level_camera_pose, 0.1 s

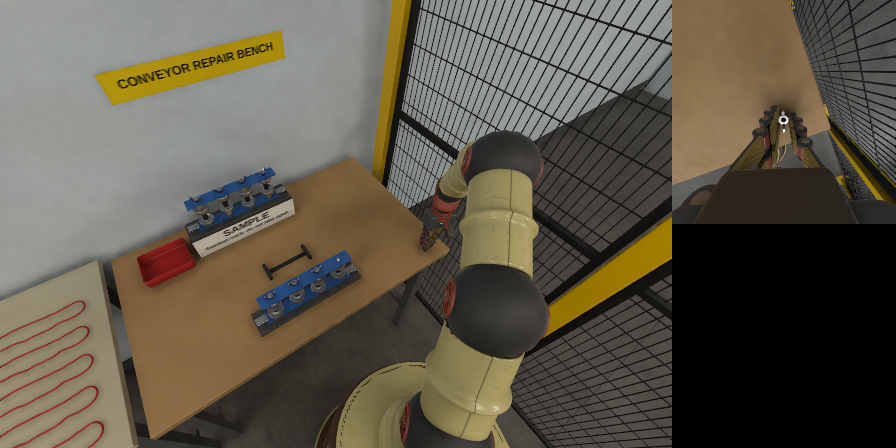R 330 914 629, -1 100 -1, 98 1 21, 13. Base. Camera 938, 0 79 62, 100 0 0
R583729407499600499598501521013 B500500500

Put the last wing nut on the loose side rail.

R583727407499600499598501521007
